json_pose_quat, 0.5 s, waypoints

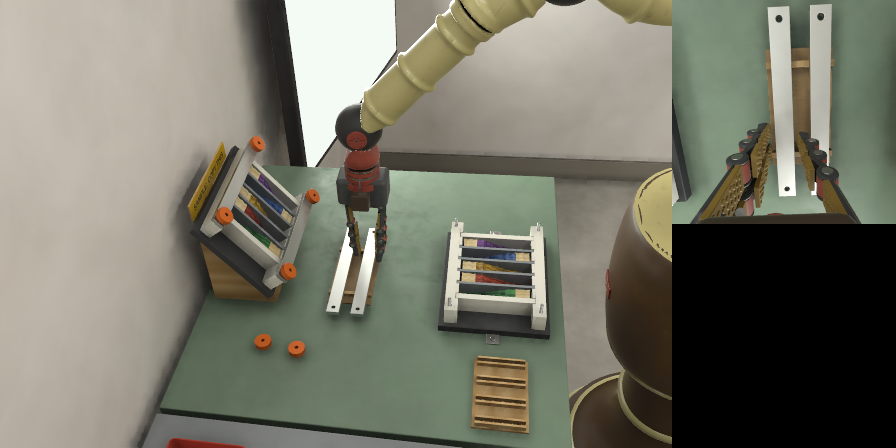R 669 47 52, 0 0 -100, 100 1 0, 32. Base. Camera 451 1081 1022, 20 -73 -65, -98 -19 -8
{"arm": {"position": [0.669, 0.047, 0.052], "rotation": [0.001, -0.705, -0.709, -0.001], "gripper": 0.032}, "base": [0.000, 0.000, 0.000]}

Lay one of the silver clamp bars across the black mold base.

{"arm": {"position": [0.667, 0.047, 0.034], "rotation": [0.000, -0.705, -0.709, -0.002]}}
